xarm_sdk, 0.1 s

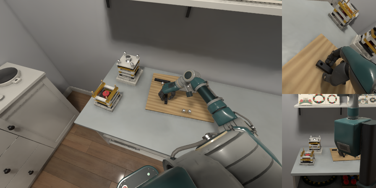R 436 -381 25, -1 0 -100, 52 85 -1, 29, tips 15 25 124, 24 69 126, 6 68 125, -10 40 66, -21 39 60. Base. Head -26 54. Camera 118 -38 672, 53 -26 -81, -44 -90 0
arm.set_servo_cartesian([436.4, -380.7, 25.5, -179.4, -0.6, 148.6])
arm.set_gripper_position(254)
arm.move_thumb(14.7, 25.0, 124.1)
arm.move_index(23.6, 68.8, 125.6)
arm.move_middle(6.1, 68.5, 125.4)
arm.move_ring(-10.0, 40.5, 66.4)
arm.move_little(-21.3, 39.3, 59.9)
base.move(0.0, 0.0, 0.0)
head.move(-26.3, 53.6)

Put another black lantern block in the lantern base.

arm.set_servo_cartesian([436.5, -380.3, 25.8, -179.4, -0.6, 148.6])
arm.set_gripper_position(232)
arm.move_thumb(15.2, 29.4, 124.1)
arm.move_index(22.6, 65.3, 125.6)
arm.move_middle(5.1, 64.0, 125.4)
arm.move_ring(-10.2, 40.5, 66.6)
arm.move_little(-21.0, 39.3, 60.0)
